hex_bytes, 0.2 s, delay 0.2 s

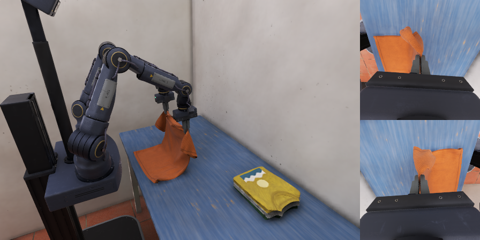R 14 493 944, 5 100 2, -91 5 -40, 3. L -103 494 1213, 5 100 3, 91 -5 41, 2. Base. Camera 731, -2 42 91, 100 4 0

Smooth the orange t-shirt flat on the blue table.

8006DD94781B8027FFFF97F69229487DA8027FDFFF800800800
